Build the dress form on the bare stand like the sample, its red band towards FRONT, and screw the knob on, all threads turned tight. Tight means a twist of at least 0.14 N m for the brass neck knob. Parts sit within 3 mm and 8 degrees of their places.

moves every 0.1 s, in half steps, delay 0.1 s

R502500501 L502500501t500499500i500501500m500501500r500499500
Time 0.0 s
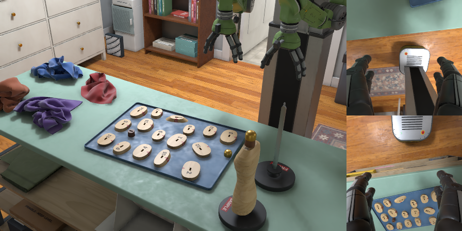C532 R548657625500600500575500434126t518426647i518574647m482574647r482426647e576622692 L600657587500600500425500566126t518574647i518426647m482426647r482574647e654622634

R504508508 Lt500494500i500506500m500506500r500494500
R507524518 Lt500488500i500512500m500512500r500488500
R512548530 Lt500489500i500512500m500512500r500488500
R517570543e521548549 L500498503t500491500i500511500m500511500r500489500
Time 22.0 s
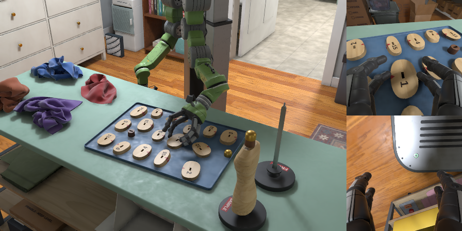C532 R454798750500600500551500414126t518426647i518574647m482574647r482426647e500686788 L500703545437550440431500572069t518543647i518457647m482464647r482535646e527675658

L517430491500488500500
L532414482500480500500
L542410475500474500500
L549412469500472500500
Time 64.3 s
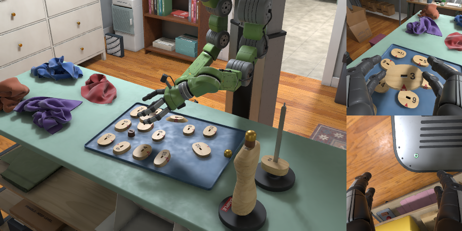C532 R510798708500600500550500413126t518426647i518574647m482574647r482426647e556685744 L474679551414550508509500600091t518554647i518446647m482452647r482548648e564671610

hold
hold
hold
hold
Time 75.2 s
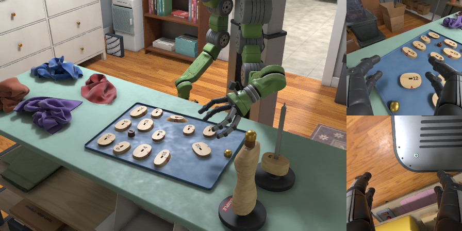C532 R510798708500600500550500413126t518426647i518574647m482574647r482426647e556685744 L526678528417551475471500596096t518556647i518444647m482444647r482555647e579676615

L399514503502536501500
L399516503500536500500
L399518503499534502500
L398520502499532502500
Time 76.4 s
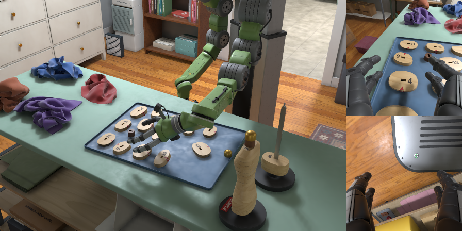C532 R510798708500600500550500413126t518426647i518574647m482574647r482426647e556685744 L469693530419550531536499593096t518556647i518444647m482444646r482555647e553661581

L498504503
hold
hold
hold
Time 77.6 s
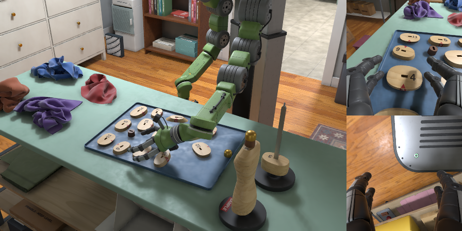C532 R510798708500600500550500413126t518426647i518574647m482574647r482426647e556685744 L469702530419549532536500593090t518553646i518448646m482447647r482553647e552663580

L500500503
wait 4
L502498501
hold
L503498502
hold
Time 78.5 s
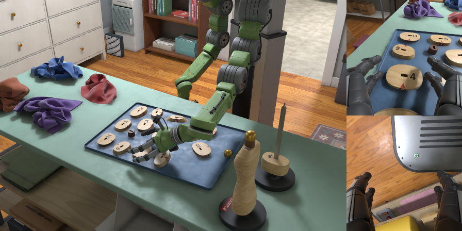C532 R510798708500600500550500413126t518426647i518574647m482574647r482426647e556685744 L469703530419549531536500593090t518553647i518447646m482446647r482553647e552663580

hold
hold
Lm500511501r500489501
hold
Lm500511500r500489500
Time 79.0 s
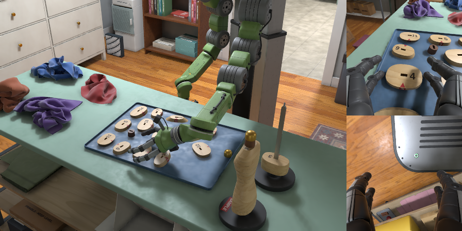C532 R510798708500600500550500413126t518426647i518574647m482574647r482426647e556685744 L469703530419549531536500593090t518553647i518447646m482451647r482548647e552663580

Lm500511500r500489500
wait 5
L502478501
L504454501500498500500
L521432496498492499500
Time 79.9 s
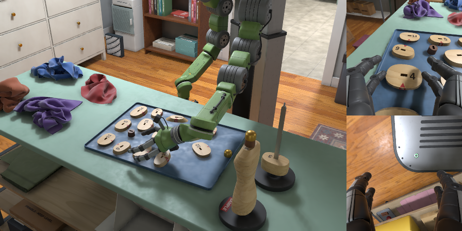C532 R510798708500600500550500413126t518426647i518574647m482574647r482426647e556685744 L469702530419549531536500593091t518553647i518447646m482454648r482546647e552663580

L542420492500486500500
L558418487500480500500
L563422483500478500500e537508524
L566426483500476500500e535506520
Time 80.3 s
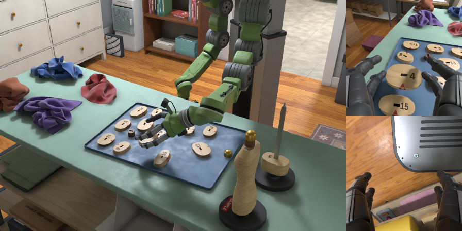C532 R510798708500600500550500413126t518426647i518574647m482574647r482426647e556685744 L477686528416550522526500597091t518553647i518447646m482454648r482546647e558663585

L566428483502476501500e534500518
Re500502500 L569426482502476501500
L569428482500476500500
L570430481500474500500
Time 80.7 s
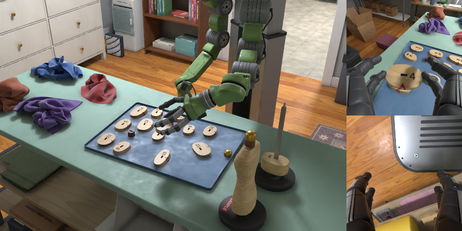C532 R510798708500600500550500413126t518426647i518574647m482574647r482426647e556685744 L492670523413550506507500600091t518553647i518447646m482454648r482546647e566663589

L573432481500474500500
L573436481500474500500
L573436481500472500500
L576440480500472500500
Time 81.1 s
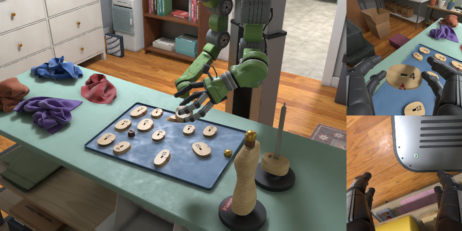C532 R510798708500600500550500413126t518426647i518574647m482574647r482426647e556685744 L508655518414550488486500599091t518553647i518447646m482454648r482546647e572661592

L579440480500470500500
L579446480500470500500
L580448478500470500500
L583452478500468500500
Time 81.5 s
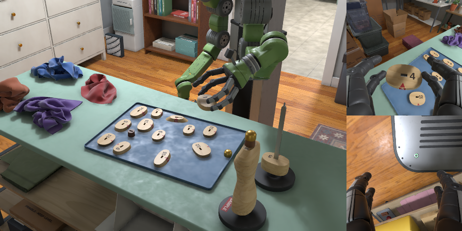C532 R510798708500600500550500413126t518426647i518574647m482574647r482426647e556685744 L525643512419550469465500593091t518553647i518447646m482454648r482546647e578657593

L584456476498468499500
L584460476498468499500
L587464476501466498500
L590472476501464498500
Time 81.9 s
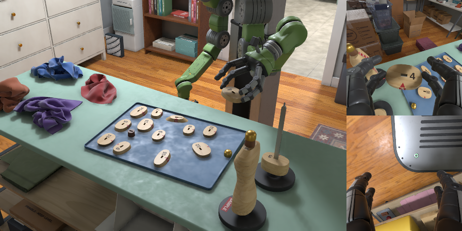C532 R510798708500600500550500413126t518426647i518574647m482574647r482426647e556685744 L544633506429550451443500582091t518553647i518447646m482454648r482546647e583654593

L590478476500464500500
L591484474498464499500
L590492476498464499500
Re500498500 L573504481500470500500e514514501
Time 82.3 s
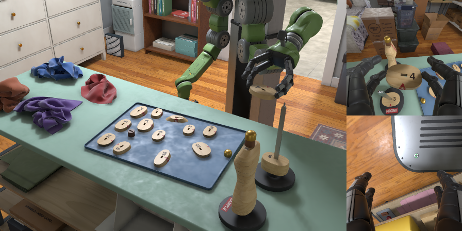C532 R510798708500600500550500413126t518426647i518574647m482574647r482426647e556685744 L564628499444550434423500564091t518553647i518447646m482454648r482546647e588652594

L551514486500478500500
L528518494498488499500
L511518499
L502508501498498499500
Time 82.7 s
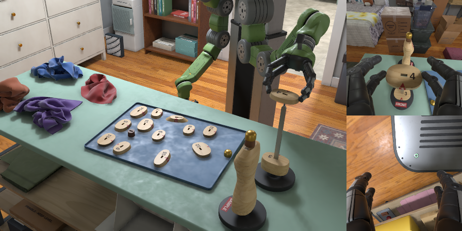C532 R510797708500600500550500413126t518426647i518574647m482574647r482426647e556685744 L577631496456550426414500551091t518553647i518447646m482454648r482546647e591654594

hold
hold
hold
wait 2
L499500502
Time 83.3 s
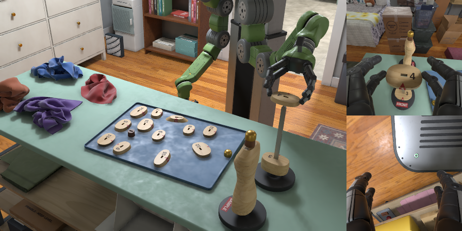C532 R510798708500600500550500413126t518426647i518574647m482574647r482426647e556685744 L577632495457550425413500550091t518553647i518447646m482454648r482546647e591655595

hold
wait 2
L498500503
hold
L499502504
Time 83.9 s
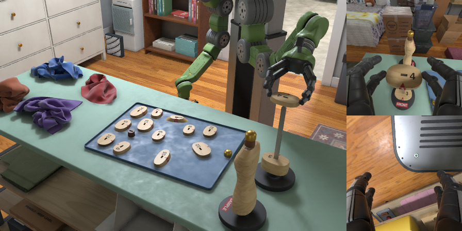C532 R510798708500600500550500413126t518426647i518574647m482574647r482426647e556685744 L577633495457550425413500550091t518553647i518447646m482454648r482546647e590656595

L500504503
L499504502
L499504502
hold
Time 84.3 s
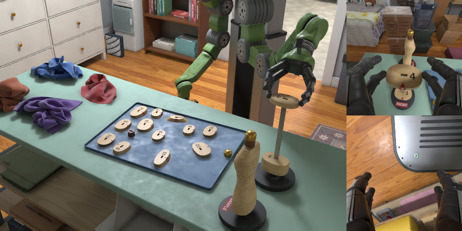C532 R510798708500600500550500413126t518426647i518574647m482574647r482426647e556685744 L577634495457550425413500550091t518553647i518447646m482454648r482546647e590656595

L500502503
hold
hold
hold
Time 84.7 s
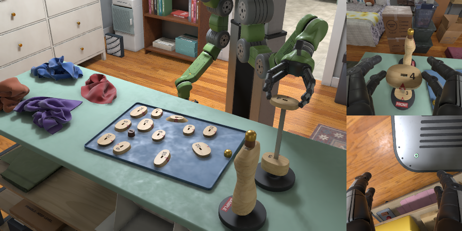C532 R510798708500600500550500413126t518426647i518574647m482574647r482426647e556685744 L577635495457550425413500550091t518553647i518447646m482454648r482546647e590657596

L499502502
L499506502
L498510503
L499514504
L500516503
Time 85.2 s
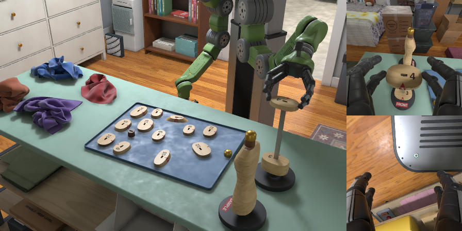C532 R510798708500600500550500413126t518426647i518574647m482574647r482426647e556685744 L577636495457550425413500550091t518553647i518447646m482454648r482546647e590658596

L499516502
L499524502
L499534502
L499550502
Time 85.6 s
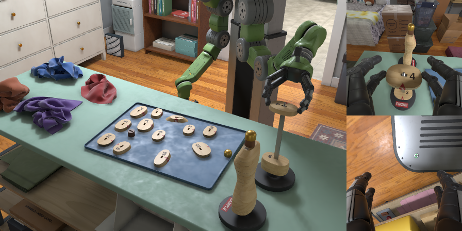C532 R510798708500600500550500413126t518426647i518574647m482574647r482426647e556685744 L577641495457550425413500550091t518553647i518447646m482454648r482546647e590661598

L499566502
L499584502
L500596503
L499602502
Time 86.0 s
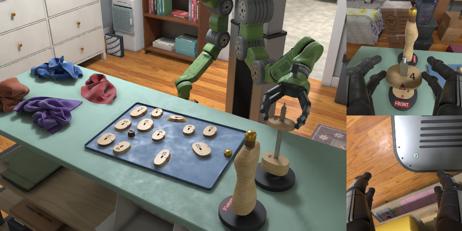C532 R510798708500600500550500413126t518426647i518574647m482574647r482426647e556685744 L577656495457550425413500550091t518553647i518447646m482454648r482546647e588668603

L499600502
L500588503
L500570503
L499544502
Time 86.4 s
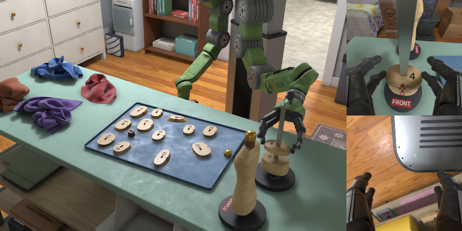C532 R510798708500600500550500413126t518426647i518574647m482574647r482426647e556685744 L577677495457550425413500550091t518553647i518447646m482454648r482546647e586677611

L499524502
L500512503
L500504503
L499502502
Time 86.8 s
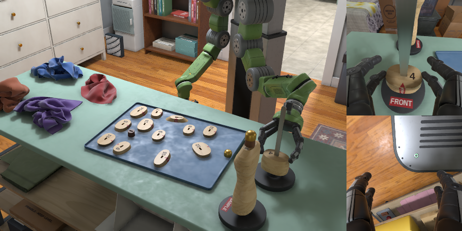C532 R510798708500600500550500413126t518426647i518574647m482574647r482426647e556685744 L577684495457550425413500550091t518553647i518447646m482454648r482546647e586679613

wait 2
Lm500508500r500493500
Lm500503500r500497500
Lt500501500m500499500r500501500
Lt500502500i500498500m500499500r500501500
Lt500503500i500497500m500498500r500502500
Lt500503500i500496500m500498500r500502500
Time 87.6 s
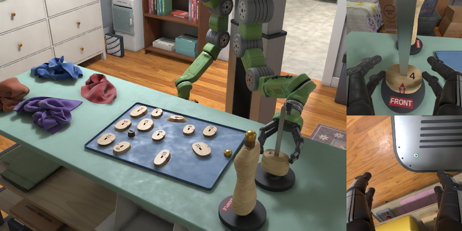C532 R510798708500600500550500413126t518426647i518574647m482574647r482426647e556685744 L577685496457550425413500550092t518554647i518446646m482452648r482547647e586679613

Lm500497500r500503500
Li500500499m500496500r500504500
Lt500499500i500501500m500496500r500505500
Li500502500m500497499r500504499
Lm500498499r500503499
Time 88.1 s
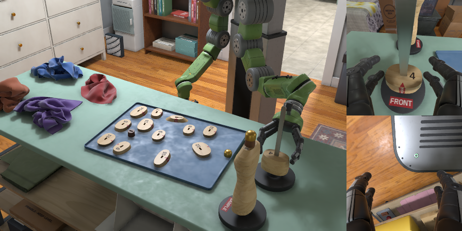C532 R510798708500600500550500413126t518426647i518574647m482574647r482426647e556685744 L577685495457550425413500550097t518557647i518444646m482448648r482552647e586679613

hold
Lt500499500m500499500
L502498504m500499500
L504496508
L508490519
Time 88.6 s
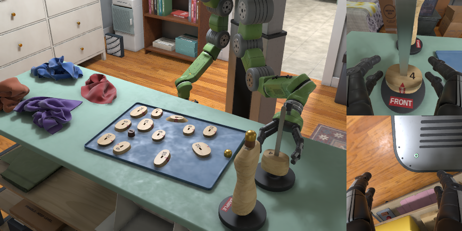C532 R510798708500600500550500413126t518426647i518574647m482574647r482426647e556685744 L577685496457550425413500550094t518555647i518445646m482446647r482554647e586679613

L514484534
L517474556
L511462574500504500500
L480460575502512501500
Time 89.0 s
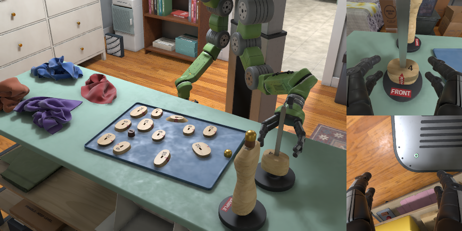C532 R510798708500600500550500413126t518426647i518574647m482574647r482426647e556685744 L580681503457550425413500550094t518555647i518445646m482445647r482555646e585680618

Re500498500 L446464564502520501500e489500527
L421466540500528500500
L411466517500534500500
L406466504502536501500
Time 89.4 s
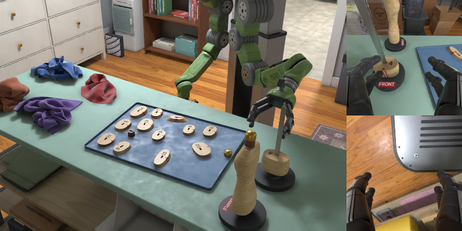C532 R510798708500600500550500413126t518426647i518574647m482574647r482426647e556685744 L570673517448550431420501561094t518555647i518445646m482445647r482555646e583679624

L406470498502536501500
L403476501500536500500
L404480510500534500500
L410484529500530500500
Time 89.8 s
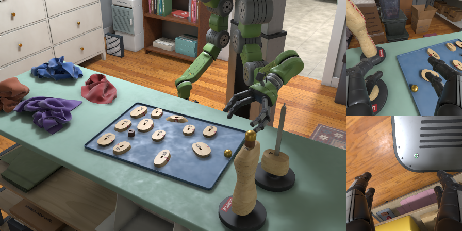C532 R510798708500600500550500413126t518426647i518574647m482574647r482426647e556685744 L550667517432550447439500579094t518555647i518445646m482445647r482555646e582675616

L413490547502528501500
L414494552502528501500
L414496550499528502500
L414500550499528502500
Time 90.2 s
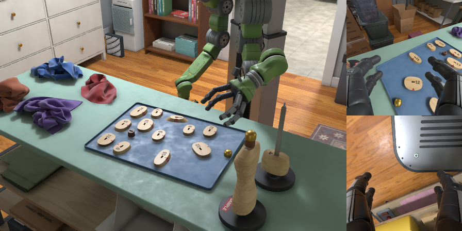C532 R510798708500600500550500413126t518426647i518574647m482574647r482426647e556685744 L530665526422551463457500590094t518555647i518445646m482445647r482555646e579673615

L414504552502528501500
L417506552502528501500
L417508552500528500500
L419512553500528500500
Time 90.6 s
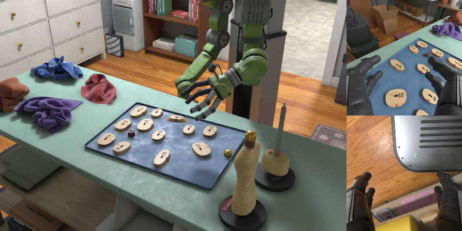C532 R510798708500600500550500413126t518426647i518574647m482574647r482426647e556685744 L511666538416550480477500597094t518555647i518445646m482445647r482555646e575673615

Re500498500 L422516559500528500500e480510497
L428518563499528502500
L433520567500528503500
L432524566502528501500
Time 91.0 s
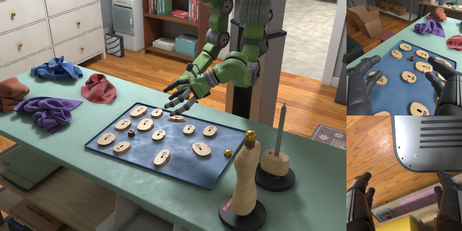C532 R510798708500600500550500413126t518426647i518574647m482574647r482426647e556684744 L493670551414550498498501600094t518555647i518445646m482445647r482555646e571675615

L428528558500528500500
L421532543500528500500
L414536532502528501500
L414538527502526501500
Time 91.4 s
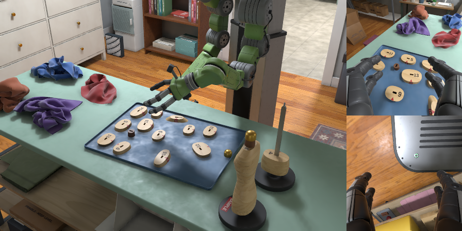C532 R510798708500600500550500413126t518426647i518574647m482574647r482426647e556684744 L477676564415550516519500598094t518555647i518445646m482445647r482555646e565675614

L415540525500526500500
L416542527499526502500
L420542525499524502500
L439542521500518500500
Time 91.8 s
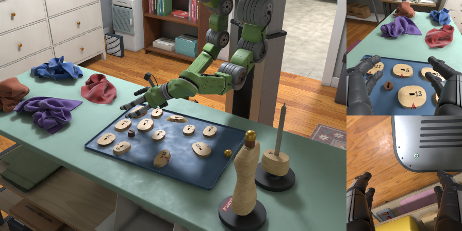C532 R510798708500600500550500413126t518426647i518574647m482574647r482426647e556684744 L458685570420550534539500592094t518555647i518445646m482445647r482555646e554674607

L458536515500512500500
L478528509
L492520501
L500510500497500500500
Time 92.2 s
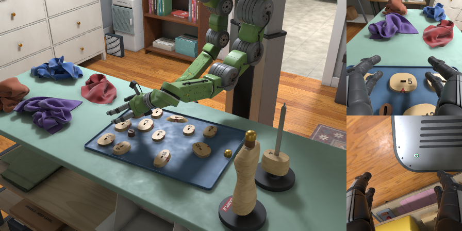C532 R510798708500600500550500413126t518426647i518574647m482574647r482426647e556684744 L447693574424550542549499587094t518555647i518445646m482445647r482555646e547672603

hold
L502498501500500500500
hold
Re494492495 L502502501t500497500i500504500m500502500r500497500e500488500
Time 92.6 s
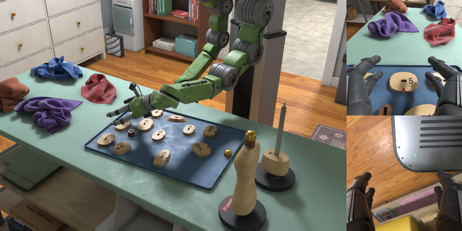C532 R510798708500600500550500413126t518426647i518574647m482574647r482426647e556684744 L447695574424550542549500587094t518555647i518445646m482445647r482555646e547672603

L502512501i500504501m500503500r500496501e502492501
L502524501t500491501i500514501m500512501r500487501e503502502
L502530501t500497500i500502500m500503500r500498500e503510502
L503524500t500495500i500510500m500509500r500491500e502508501
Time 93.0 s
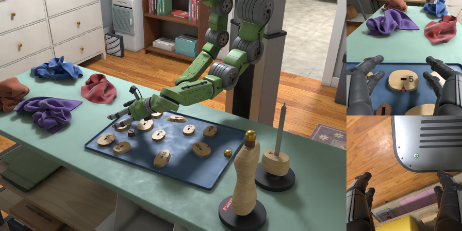C532 R510798708500600500550500413126t518426647i518574647m482574647r482426647e555683743 L447698574424550542549500587080t518549647i518453647m482452647r482547647e547672603

Re500498500 L503520500t500502499i500496499m500497499r500504499e502508501
L502514501i500496500
L502508501
L502504501
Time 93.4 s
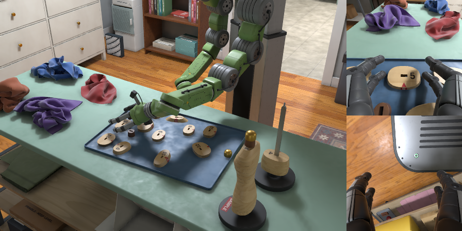C532 R510798708500600500550500413126t518426647i518574647m482574647r482426647e555683743 L447703574424550542549500587082t518550646i518451647m482451647r482549647e547673603

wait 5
L502498501
hold
hold
Lm500511500r500489500
L502498501m500507501r500493501
Lm500511500r500489500
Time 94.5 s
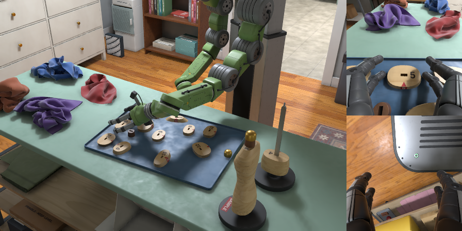C532 R510798708500600500550500413126t518426647i518574647m482574647r482426647e555683743 L448703574424550542549500587084t518550646i518450647m482455646r482545646e547673604

Lm500511499r500489499
Lm500510499r500490499
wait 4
L502478501
L506456499500498500500
L524438488500492500500
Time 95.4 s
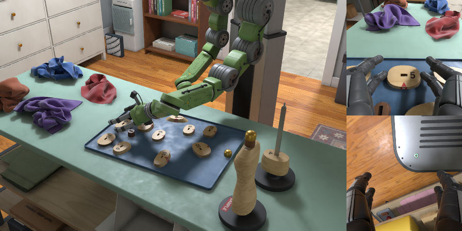C532 R510798708500600500550500413126t518426647i518574647m482574647r482426647e555683743 L448701574424550542549500587084t518550646i518450647m482457647r482543647e547673604

L546428477500486500500
L559426470500482500500
L565432464500480500500
L566436463500480500500
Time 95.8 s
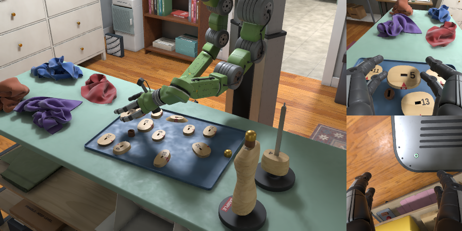C532 R510798708500600500550500413126t518426647i518574647m482574647r482426647e555683743 L456687569421550534540500592084t518550646i518450647m482457647r482543647e553672606

L568436461500480500500
L569438462500480500500
L569440462500480500500
L571440461500478500500
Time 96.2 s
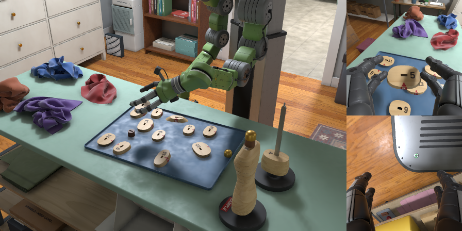C532 R510798708500600500550500413126t518426647i518574647m482574647r482426647e555683743 L471673560416550521524500597084t518550646i518450647m482457647r482543647e561670608

L572442459500478500500
L572444459500478500500
L572444459500478500500
Re500498500 L573446461500478500500e522488491
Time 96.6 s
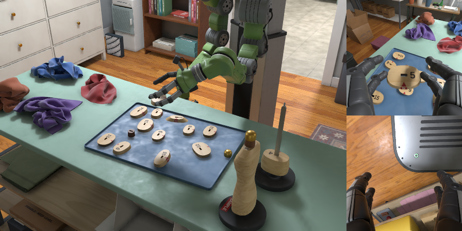C532 R510798708500600500550500413126t518426647i518574647m482574647r482426647e555683743 L486661550414550506507500600084t518550646i518450647m482457647r482543647e567667608

L575448459500476500500
L576450457501476498500
L576452457501476498500
L577454456498474499500
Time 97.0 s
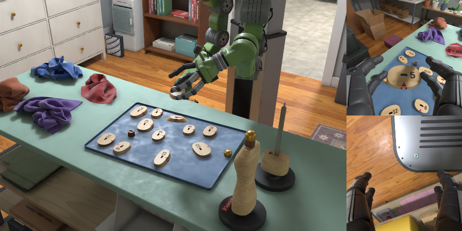C532 R510798708500600500550500413126t518426647i518574647m482574647r482426647e555683743 L502649540414550491490500599084t518550646i518450647m482457647r482543647e571663606

L577456456498474499500
L579460457500476500500
L579462457500474500500
L579464457500474500500
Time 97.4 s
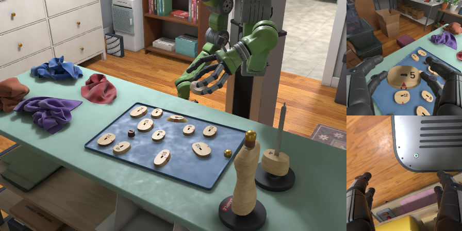C532 R510798708500600500550500413126t518426647i518574647m482574647r482426647e555683743 L520640530417550475471500596084t518550646i518450647m482457647r482543647e576659604

L580466455498474499500
L581470454498472499500
L581472454498472499500
L581476454500472500500
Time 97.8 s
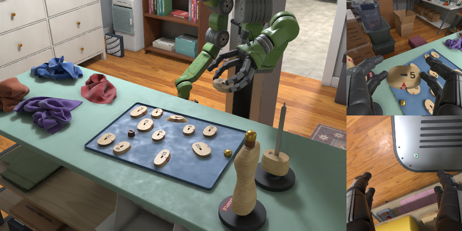C532 R510798708500600500550500413126t518426647i518574647m482574647r482426647e555683743 L538633519424550459452500588084t518550646i518450647m482457647r482543647e582654601

L582480452500472500500
L582486452498472499500
L584490453498472499500
L584494453500472500500
